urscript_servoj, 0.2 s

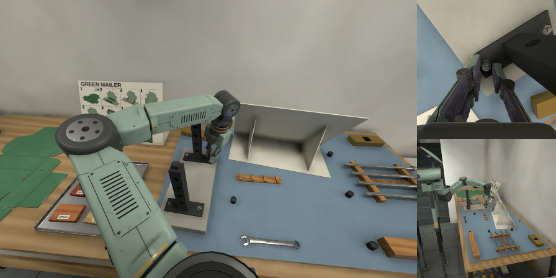R joints -51 106 91 109 82 93 -21, 699 8 68, 2 18 -98, 60 78 16, 17. Torso joints 599. Base. Camera 240 3 557, 75 3 -66, 3 -100 0
servoj([-0.8888, 1.8496, 1.5814, 1.9051, 1.4263, 1.6163, -0.3603])
rq_move(218)
set_torso([0.599])
set_base([0.000, 0.000, 0.0000])

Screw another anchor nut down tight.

servoj([-0.8865, 1.8511, 1.5826, 1.9056, 1.4298, 1.6127, -0.3814])
rq_move(254)
